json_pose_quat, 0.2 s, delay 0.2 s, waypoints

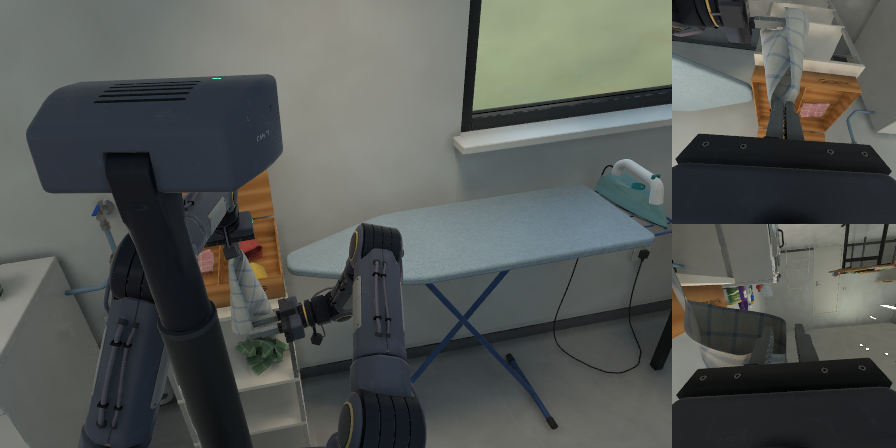R 526 -2 911, -1 99 -11, -100 -1 0, 28. L 562 7 1126, 44 0 -90, 0 100 0, 2. Base. Camera -374 -90 1745, 84 -13 -53, -20 -98 -7
{"right": {"position": [0.526, -0.002, 0.911], "rotation": [0.470, -0.530, 0.524, 0.473], "gripper": 0.028}, "left": {"position": [0.562, 0.007, 1.126], "rotation": [0.227, -0.002, 0.974, -0.001], "gripper": 0.002}, "base": [0.000, 0.000, 0.000]}

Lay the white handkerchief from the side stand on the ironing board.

{"right": {"rotation": [0.469, -0.529, 0.525, 0.474], "gripper": 0.020}, "left": {"position": [0.561, 0.006, 1.126], "gripper": 0.000}}
